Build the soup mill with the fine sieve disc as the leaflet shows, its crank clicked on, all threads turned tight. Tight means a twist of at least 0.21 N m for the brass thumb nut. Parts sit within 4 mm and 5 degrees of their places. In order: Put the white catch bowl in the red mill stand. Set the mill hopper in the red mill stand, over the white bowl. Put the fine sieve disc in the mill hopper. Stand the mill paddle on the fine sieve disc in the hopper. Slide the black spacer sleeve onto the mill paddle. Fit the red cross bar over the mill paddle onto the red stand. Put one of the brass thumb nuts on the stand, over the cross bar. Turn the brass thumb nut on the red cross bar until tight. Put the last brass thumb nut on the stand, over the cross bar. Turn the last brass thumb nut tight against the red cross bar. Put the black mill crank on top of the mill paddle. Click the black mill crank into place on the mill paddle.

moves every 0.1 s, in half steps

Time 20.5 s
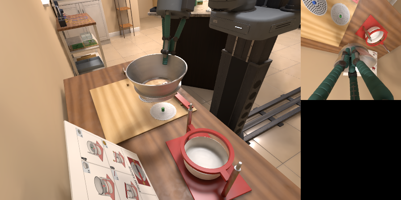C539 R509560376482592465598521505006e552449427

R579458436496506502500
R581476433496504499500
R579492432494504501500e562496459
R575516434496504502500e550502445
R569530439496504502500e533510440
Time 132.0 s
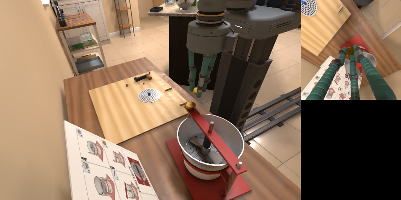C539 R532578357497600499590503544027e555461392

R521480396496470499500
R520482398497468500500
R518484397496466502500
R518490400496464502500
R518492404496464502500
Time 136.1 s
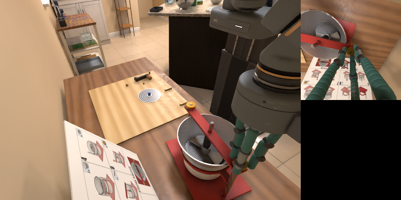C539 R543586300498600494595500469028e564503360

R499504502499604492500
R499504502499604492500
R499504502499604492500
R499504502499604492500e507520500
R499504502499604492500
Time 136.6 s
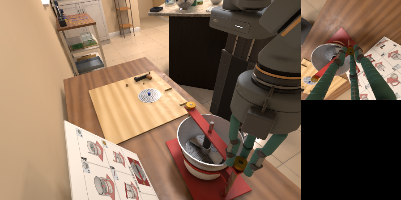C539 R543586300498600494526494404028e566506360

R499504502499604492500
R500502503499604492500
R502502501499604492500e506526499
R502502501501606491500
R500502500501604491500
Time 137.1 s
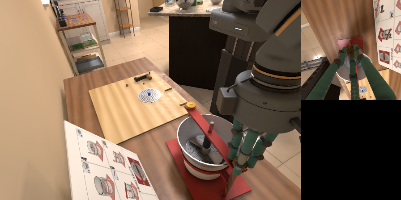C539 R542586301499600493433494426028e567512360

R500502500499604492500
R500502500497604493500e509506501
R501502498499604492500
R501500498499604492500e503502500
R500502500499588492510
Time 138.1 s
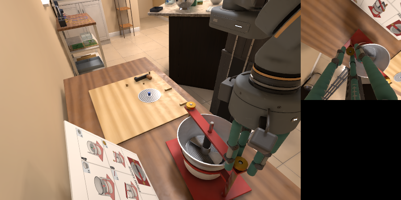C539 R542586301499600493405497468036e567510360

R500500500501390508500
R498500499501390508500
R500500500500390507500
R500500500500390507500
R502500501500392507500
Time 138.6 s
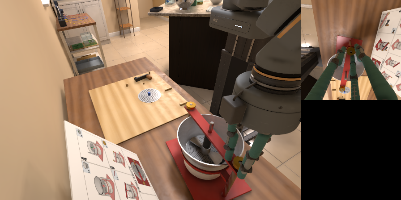C539 R543586301499600494482494402036e565505360

R500500500501392508500
R500500500501392508500
R498500499500392507500
R499500502501392506500
R500500500503390507500
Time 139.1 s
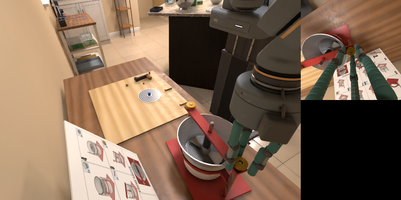C539 R543586301499600494576497434036e563502360

R500500500501390508500
R500500500500390507500
R502498501500390507500
R499500502501392508500
R500500500501392508500
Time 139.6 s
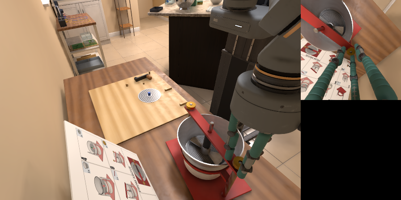C539 R542586301498600494594504533036e561502361

R500500500501392508500
R500500500501390508500
R500500500503390507500
R500500500503390507500
R500502500500390507500
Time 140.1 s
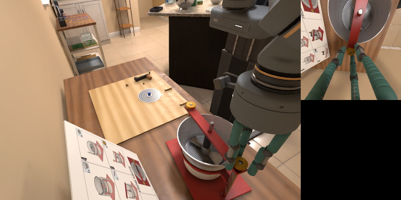C539 R543586301498600494519507598036e560503361

R500500500500406507489
R499500502499484502500
R502500501499566494500
R500500500500604493500
R500500503501612491500
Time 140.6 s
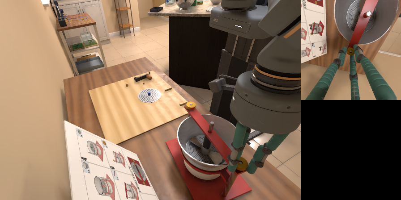C539 R543586300498600493524507597028e560502362

R500500503499612492500
R500500503499610492496
R500500503499610492500
R500498503500610490500
R500498503500610490500
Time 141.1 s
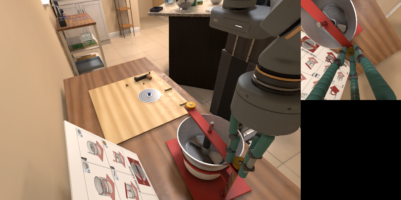C539 R543587300498600494596504527028e561502361

R500498503499610492500
R500498503499608492500e512498497
R502498501499608492500
R502500501500610493500
R502498501499610492500
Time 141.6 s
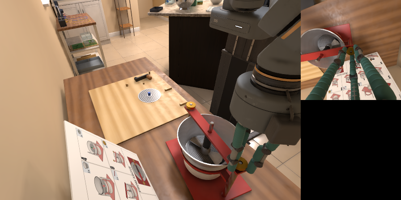C539 R543587301498600494571497430028e563503360

R500498500499610492500
R500498500499610492500
R500498500499610492500
R500498500499608492500
R500498500499608492500
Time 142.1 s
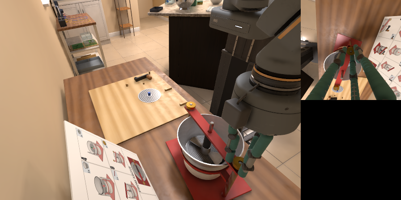C539 R543587301499600494475494403028e565505360

R500498500499610492500
R500498500499610492500e509518501
R500498500497608493500
R500498500499608494500
R498498499500610493500
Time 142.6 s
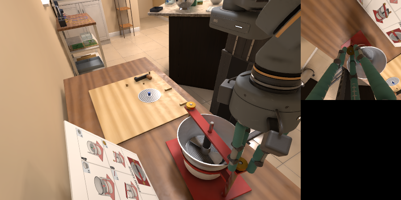C539 R543586301498600493404497473028e567509360

R498498499499610492500
R498500499499602492500e500526500
R498498499499562494500
R498500499500520497500
R497500500498504499500
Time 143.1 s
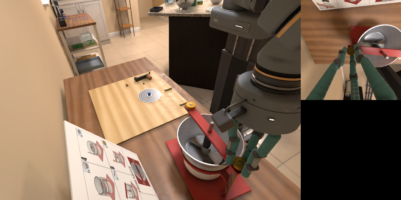C539 R543586301499600494409501541028e567514360

hold
hold
R497500500499454504510
R497500500500410507508
R499500502501394508500
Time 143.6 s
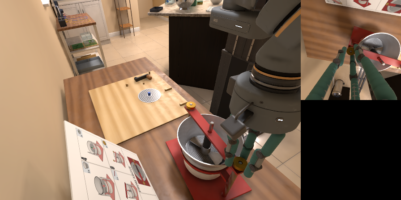C539 R542586301499600493401499510034e567512360

R501500498501392508500
R504500498500392507500
R500498500500394507500
R499500502501394508500
R500500500501394508500
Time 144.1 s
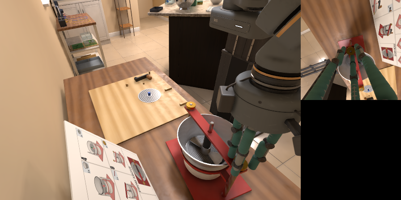C539 R543586301499600493440494420036e566506360

R500500500501396506500
R500498500501394506500
R500500500500394507500
R500500500500394507500
R500500500501394508500
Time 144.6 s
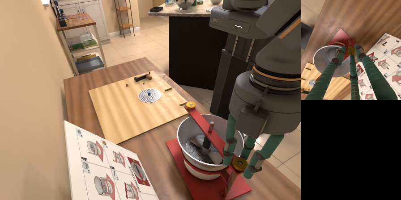C539 R543586301499600494536495407036e563503360

R500500500501394508500
R500500500501394506500
R500500500501394506500
R500500500500396507500
R502500501500394507500
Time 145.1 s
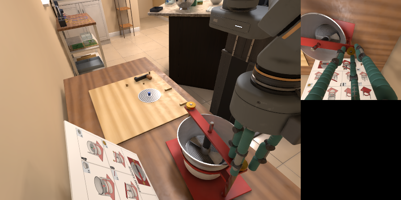C539 R543586301498600494598501481036e561502361

R502500501501394508500
R499500502501394508500
R500500500501394508500
R500500500501408506489
R500500500500484500500
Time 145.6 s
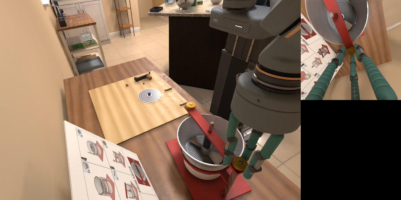C539 R543586301498600493570506571036e560502361

R500500500499564494500
R500500500500600493500
R499500502500608493500
R499500502499608492500
R500500503499606492496e509498494
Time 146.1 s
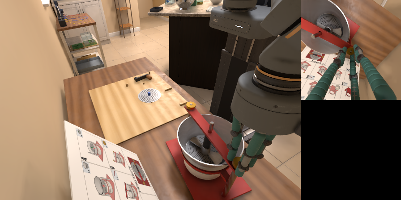C539 R543586300498600494600502496028e561502361

R500500503499606492500
R500502503500606493500
R500502503499606492500
R500500503500608490500
R502500501500606490500
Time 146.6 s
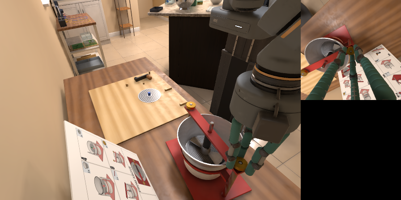C539 R543586301499600494549495413028e563503360

R502500501499606492500
R502500501499606492500e513510499
R502500501500606493500
R502500501500608493500
R500500500499606492500
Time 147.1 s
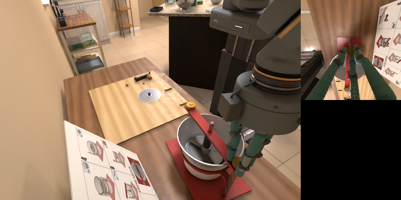C539 R543586301499600494451494413028e566506360

R500500500499606492500
R500500500499606492500
R500500500499606492500e507524500
R500500500499606492500
R500500500499606492500
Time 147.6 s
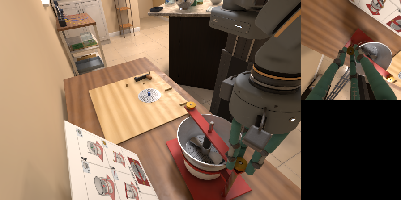C539 R543586301499600493400499495028e567511360

R500500500500598493500
R500500500501560496500
R500498500500522497500
hold
hold
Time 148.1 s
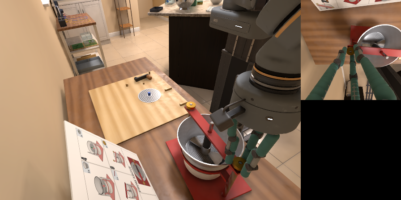C539 R543587301499600493409502542028e568513360

hold
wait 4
R500496500499454504510
R500496500500410507508
R500498500500396507500
R498502499500394507500
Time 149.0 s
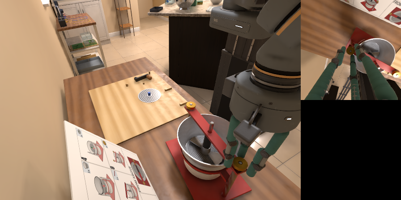C539 R543586301499600493401498489036e567510360

R498500499500392507500
R500500500501394508500
R502500501501394508500e495494496
R502500501501394508500
R500500500500394507500
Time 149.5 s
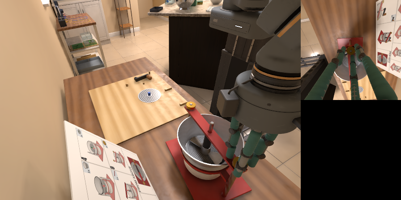C539 R543586301498600494457494410036e566506360

R500500500501394506500
R497500500503394507500
R498500499501394508500
R500500500500394507500
R502500501501394506500
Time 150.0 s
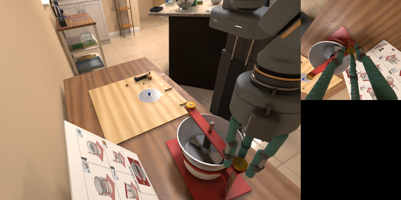C539 R543586301498600494554496416036e563503360

R500500500500394507500
R500500500500394507500
R502500501501396508500
R500500500501394508500
R500500500503394507500
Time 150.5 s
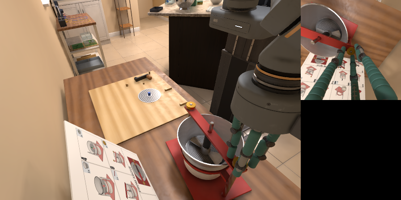C539 R543586301497600494600503502036e561502361

R499500502501394506500
R500500500500394507500
R500500500500410507489
R502500501502484501500
R500500500501564496500
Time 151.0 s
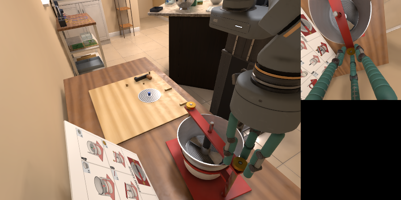C539 R542586301498600493574506567032e560502361

R501500498500600493500
R500500500499608492500
R500500500499608492500
R500500500499606492495
R498500499499606492500
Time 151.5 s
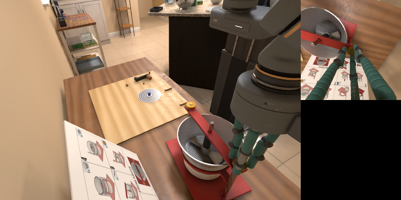C539 R543586301498600494597500476028e561503361

R498500499499606492500
R498500499500606493500e511504498
R498500499499606494500
R498500499499606494500
R497500500499606492500
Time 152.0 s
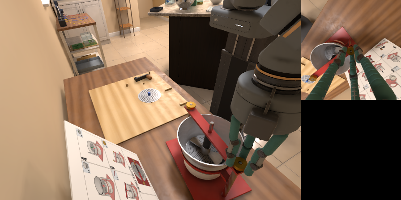C539 R543586301498600494530495405028e564503360

R497500500497606490500
R497500500499606492500e509514501
R497500500500606493500
R497500500500606493500
R497500500499606494500
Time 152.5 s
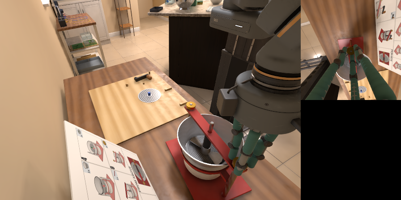C539 R543586301499600494435495424028e565507360

R497500500497606493500
R499500502499606492500
R499500502499606492500
R499500502499606492500e506526499
R499500502500598493500
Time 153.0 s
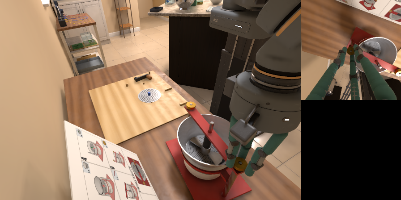C539 R543586301499600493401500515028e568511360

R499500502501562496500
R499500502500522497500
hold
hold
R499500502500454503510
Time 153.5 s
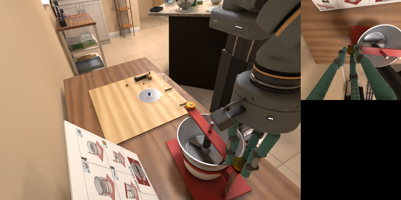C539 R543586301499600493409502542028e568513360

R499500502500408507508
R500500500501392508500
R503500500501392508500
R501500498500394507500
R501500498500394507500
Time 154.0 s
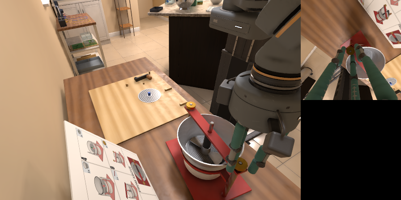C539 R543586301499600493413496450036e566507360

R500498500500396507500
R500500500500396507500e496492499
R500500500500394507500
R503500500501394508500
R500498500501394508500
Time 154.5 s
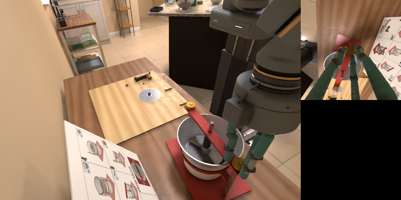C539 R543586301499600494496494400036e565504360

R497500500501394506500
R497500500501394506500
R500500500500394507500
R503500500500394507500
R502500501501394508500
